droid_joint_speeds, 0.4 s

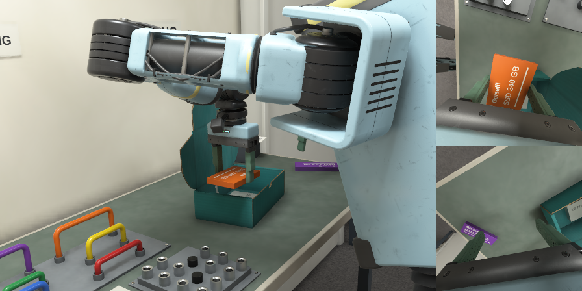R joints 129 53 -124 129 77 -66 77, 406 -236 934, 18 0 -98, 0 100 0, 108. L joints 119 33 -110 122 88 -74 9, 376 116 935, 0 0 -100, 98 19 0, 77. Torso joints 459. Base. Camera -334 796 1265, 72 -64 -26, -67 -74 -4

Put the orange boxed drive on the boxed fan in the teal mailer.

[0.01, 0.00, 0.00, 0.00, 0.00, 0.00, 0.00, 0.02, -0.21, -0.71, 0.09, -0.99, 0.10, 0.02, 0.13, 0.34, -0.001, 0.000, 0.000, 0.000]
